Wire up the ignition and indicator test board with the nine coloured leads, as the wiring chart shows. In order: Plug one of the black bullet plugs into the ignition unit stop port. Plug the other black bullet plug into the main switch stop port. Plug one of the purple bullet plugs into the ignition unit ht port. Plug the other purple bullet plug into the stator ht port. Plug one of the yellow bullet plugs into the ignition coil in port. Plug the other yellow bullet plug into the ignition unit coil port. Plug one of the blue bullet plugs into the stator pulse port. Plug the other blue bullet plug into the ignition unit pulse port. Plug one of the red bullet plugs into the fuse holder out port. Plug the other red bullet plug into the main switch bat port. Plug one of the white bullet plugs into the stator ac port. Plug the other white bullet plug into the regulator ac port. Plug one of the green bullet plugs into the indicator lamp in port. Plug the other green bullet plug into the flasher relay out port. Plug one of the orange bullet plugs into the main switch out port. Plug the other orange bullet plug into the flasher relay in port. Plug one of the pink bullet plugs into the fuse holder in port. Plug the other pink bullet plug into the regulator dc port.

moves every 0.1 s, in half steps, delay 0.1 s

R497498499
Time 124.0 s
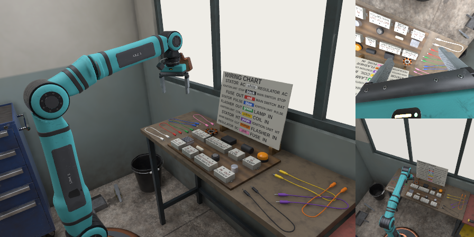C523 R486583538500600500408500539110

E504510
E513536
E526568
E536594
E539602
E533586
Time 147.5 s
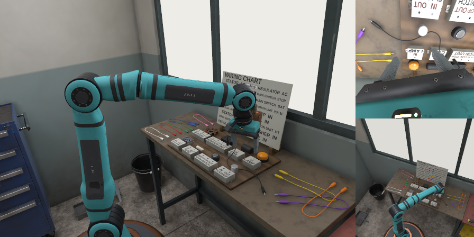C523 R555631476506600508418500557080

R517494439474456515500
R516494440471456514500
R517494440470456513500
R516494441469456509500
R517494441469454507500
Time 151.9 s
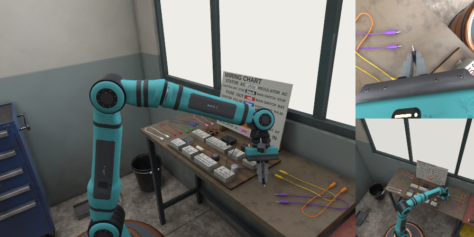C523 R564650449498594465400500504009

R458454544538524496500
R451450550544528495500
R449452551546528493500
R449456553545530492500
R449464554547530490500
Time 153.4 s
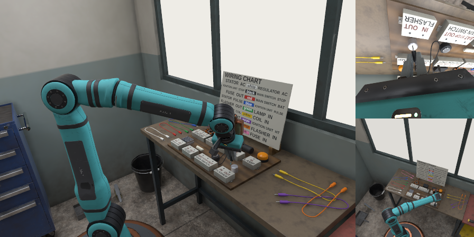C523 R538638477525589538416500554009

R447492550539530472500
R446492552536530471500
R447492552536530469500
R448490553532530467500
R447490552531530466500
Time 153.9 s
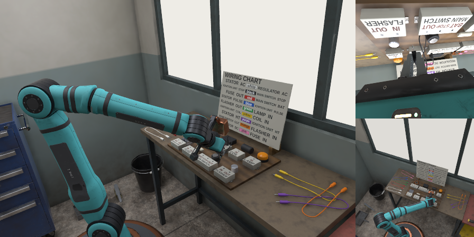C523 R530637486546574550427500568009

R446490551530528465500
R448492547530528465500
R456504539523524470500
R465516528519518477500
R478518516511512486500
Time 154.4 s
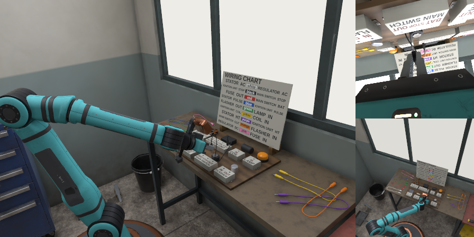C523 R520636497571549551442500581009

hold
hold
hold
hold
hold
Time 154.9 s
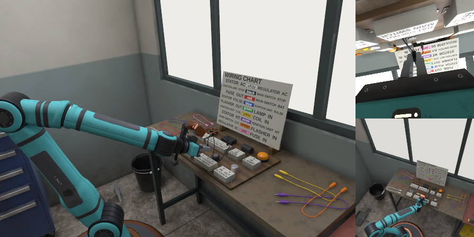C523 R518638498575544550445500583009

hold
hold
hold
R501500498
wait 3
R499498497
hold
hold
R496510495
R491522492
R491528492
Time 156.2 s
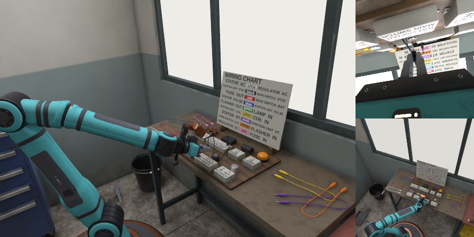C523 R518639498575544550445500583009

R494528494
R497526498
R498526499
R498524499
R498524499
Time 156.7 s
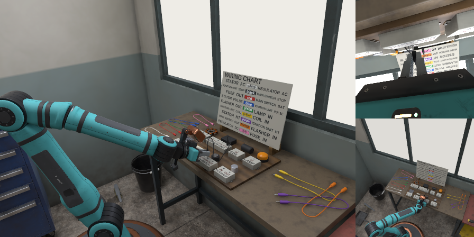C523 R517645497575544550445500583009

R499524497500500500500
R499526497
hold
hold
R500506500
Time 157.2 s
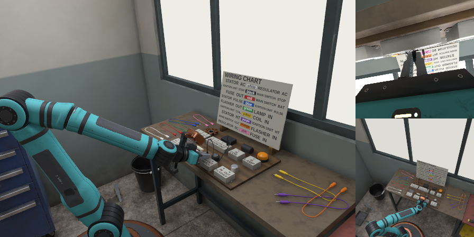C523 R517647497576542550445500583009

R500498500
R500496500
hold
hold
hold
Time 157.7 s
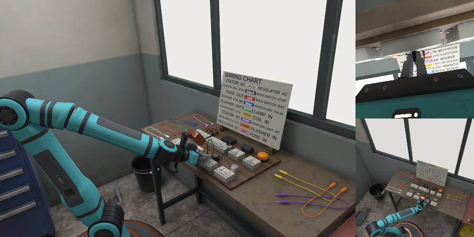C523 R517647497575544549445500583009

R499496497
hold
R499496497501500498511
hold
hold
hold
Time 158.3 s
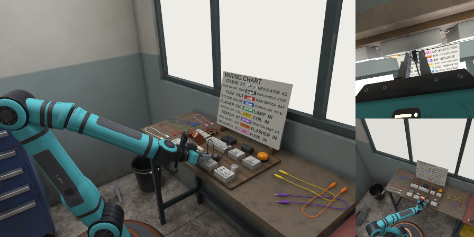C523 R517647497575543550445500583020

R497496498
R483478489
R471452478499500502500
R474418471497502505500
R490396465493506510500
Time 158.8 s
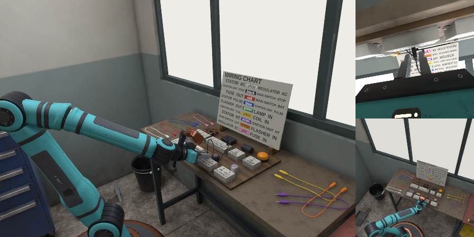C523 R514642495575544550445500583020

R517410456488512521500
R540438447482516531506
R556470438478520538500
R565488432477522542500
R566500430478524542500
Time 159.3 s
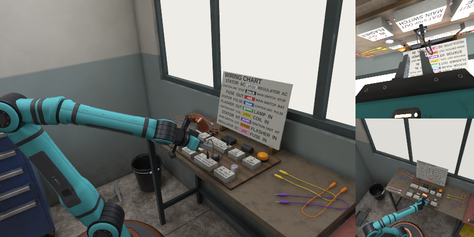C523 R520631487569562538452499588026

R566506429479524543500
R566514428480524544500
R566518430481524546500
R565522430482524547500
R564524431481524546500
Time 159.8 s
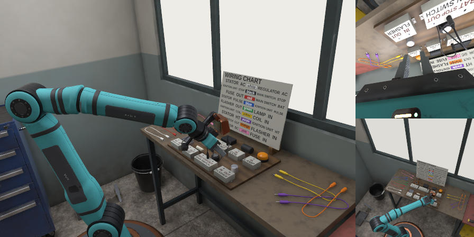C523 R531633475554581522464499593026

R563524432484524545500
R564524433485524546500
R564524433488522547500
R565522432489522549500
R565522433491522549500
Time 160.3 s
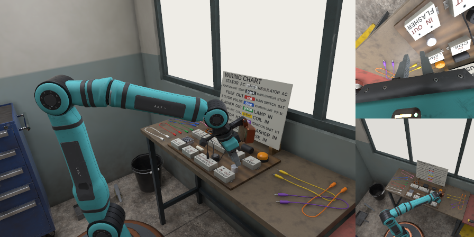C523 R545638462527596506480499598026

R565520432492522549500
R562520434494522548500
R562518432495522548500
R562518432497522548500
R564516433496522550500
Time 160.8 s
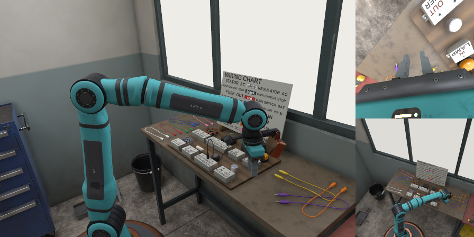C523 R556642450499600501493499600026

R564518433497522550500
R564516433499522550500
R562516434502522548500
R562514434504522548500
R558512436505520546500
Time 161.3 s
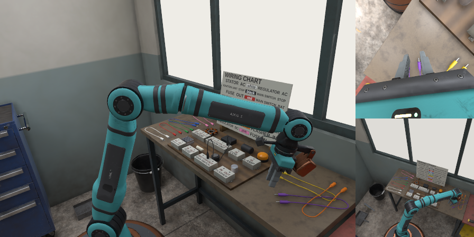C523 R569645437466594503509500600026

R551510443506518542500
R535506459504514530500
R519502477
hold
hold
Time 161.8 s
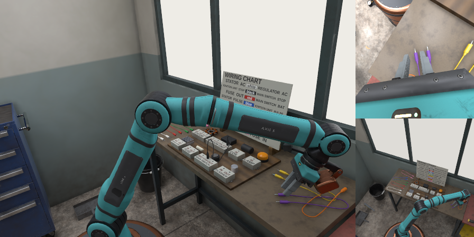C523 R576647430449586509518500598026

hold
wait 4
R496496501
hold
hold
R496520501500500502500
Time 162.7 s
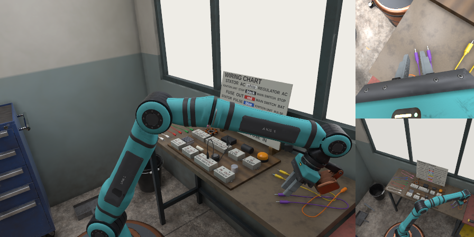C523 R576647430449586509518500598026

R498542500501500504500
R498556500
R498556500
R498544500
R498530498
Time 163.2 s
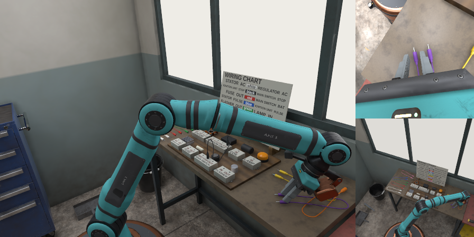C523 R576656430447584509518500598026

R498518498
hold
hold
R498498500500502500474
R498498500
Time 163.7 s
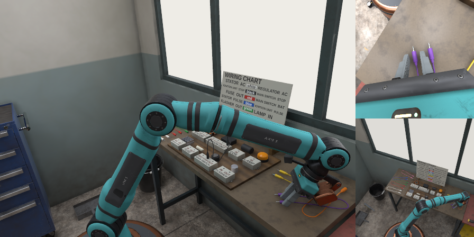C523 R576658430447584509518500598016

hold
hold
R498496498
R498486498
R500472498
R504454497
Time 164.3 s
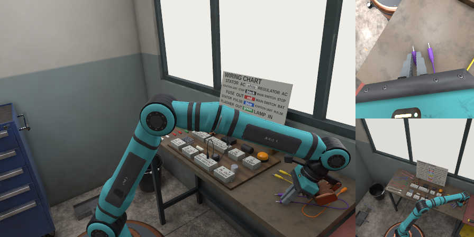C523 R576658430447584510519500598010

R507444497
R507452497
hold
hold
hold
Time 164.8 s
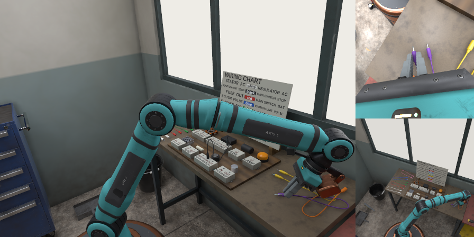C523 R578650430447585510519500598010

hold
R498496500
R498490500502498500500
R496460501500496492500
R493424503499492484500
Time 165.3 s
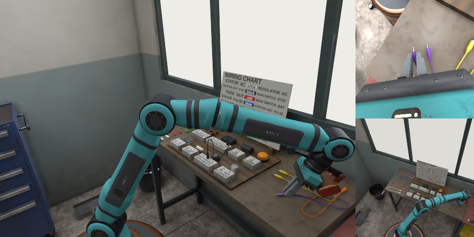C523 R578649430448585510518500598010

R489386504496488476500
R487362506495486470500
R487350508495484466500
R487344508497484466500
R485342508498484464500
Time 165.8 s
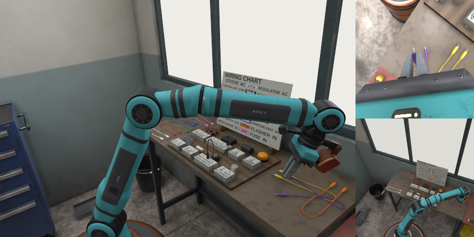C523 R576625431463593504510500600000

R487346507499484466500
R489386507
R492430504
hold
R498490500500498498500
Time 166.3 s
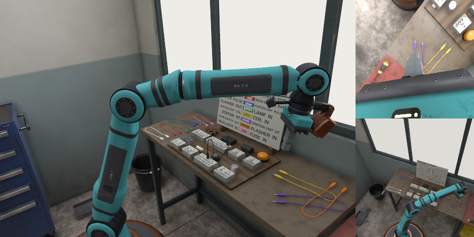C523 R575606432477597501503500600000

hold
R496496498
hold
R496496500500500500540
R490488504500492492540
